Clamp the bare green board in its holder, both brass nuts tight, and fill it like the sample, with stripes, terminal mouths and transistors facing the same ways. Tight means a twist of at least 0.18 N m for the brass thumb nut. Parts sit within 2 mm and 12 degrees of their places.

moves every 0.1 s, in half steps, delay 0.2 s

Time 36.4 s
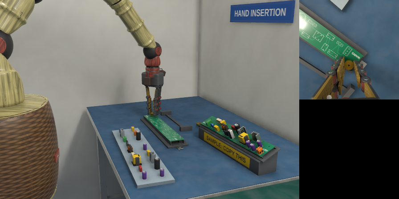C514 R504605599500600500418500557023e446463548

hold
R498496496500492500500
R498496496500452500500
R499496498500410500500
R497496499501390502500
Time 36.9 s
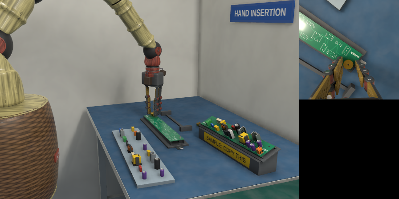C514 R504605599500600500417500556033e446463548

R497496497501384502500
R498496496503384501500
R499496498503384501500
R499496498500386500500
R499496498500386500500
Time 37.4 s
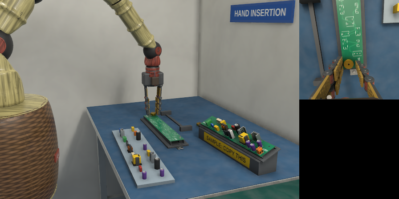C514 R504605599500600500407500463033e446463548

R497496499501384502500
R498496496501384502500
R498496496500386500500
R498496496502386499500
R497496499501384502500
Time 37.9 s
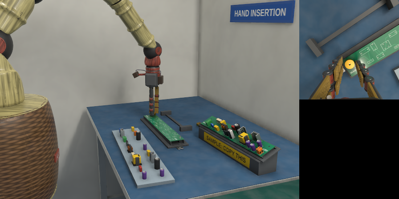C514 R504605599500600500489500401033e446463548

R497496499501384502500
R499496498500386500500
R499496498502386499500
R497496499501386502500
R497496497501384502500
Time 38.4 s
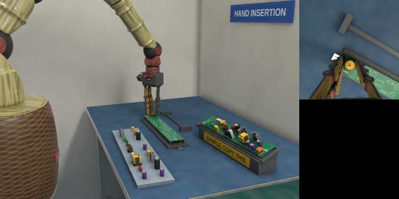C514 R504605599500600500583500444033e446463548

R499496498500384500500
R499496498502386499500
R497496499503386501500
R498496496501384502500
R498496496500384500500
